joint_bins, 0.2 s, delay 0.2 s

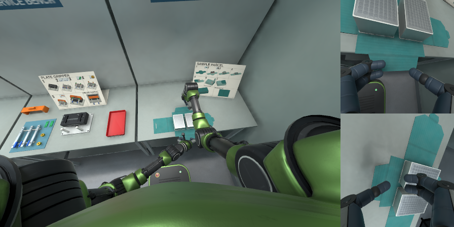R joints -1 22 75 5 -75 158, 607 -225 83, -27 -17 -95, -89 -34 31, 25, tips 0 -22 130, 12 21 131, -12 21 131. L joints -60 -11 93 20 -17 119, 350 -171 29, 57 -29 -77, -11 -95 28, 47, tips 0 31 130, 12 -30 131, -12 -35 133. Torso joints 753. Base. Camera 99 -8 891, 49 -6 -87, -12 -99 0

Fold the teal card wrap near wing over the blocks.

140 125 130 151 126 131 51 128 128 128 128 128 128 128 128 128 126 127 128 122 129 135 89 128 128 128 128 128 128 128 128 128 128 128 128 128
